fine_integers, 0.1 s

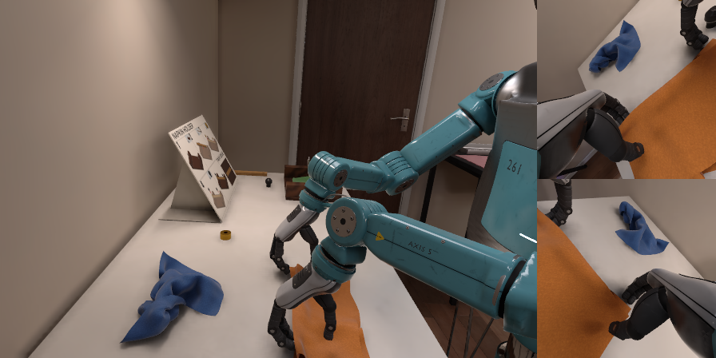R 529 -81 27, -26 0 -97, 96 6 -26, 46, tips 15 16 124, 21 78 125, 4 77 126. L 532 135 28, -26 1 -97, -96 9 26, 47, tips 15 -16 124, 21 -77 125, 4 -77 125. Base. Camera 615 589 436, -1 -95 -30, -100 0 4
52870,-8071,2710,-20158,-21345,2651,4647,1536,1591,12447,2102,7752,12511,422,7724,12559,53179,13489,2780,19873,-21690,-2669,4651,1530,-1571,12396,2134,-7717,12531,387,-7728,12543,0,0,0

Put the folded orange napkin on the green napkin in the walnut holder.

52870,-8076,3159,-20162,-21341,2655,4643,1554,1601,12450,2104,7760,12508,427,7787,12571,53185,13491,3250,19875,-21687,-2666,4600,1536,-1520,12395,2139,-7708,12534,384,-7743,12555,3,-9,0
